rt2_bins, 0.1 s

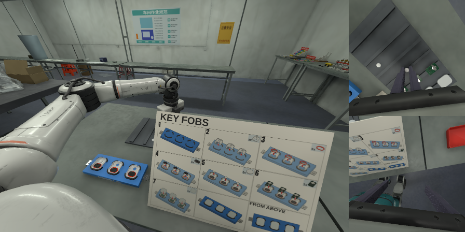R 300 -200 1072, 0 0 -100, 0 -100 0, 128. L 529 304 849, 0 0 -100, 97 -25 0, 15. Base. Camera 145 47 1264, 70 44 -57, 53 -85 0

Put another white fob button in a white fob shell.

0 128 128 128 128 128 128 0 127 128 133 128 128 128 234 128 128 128
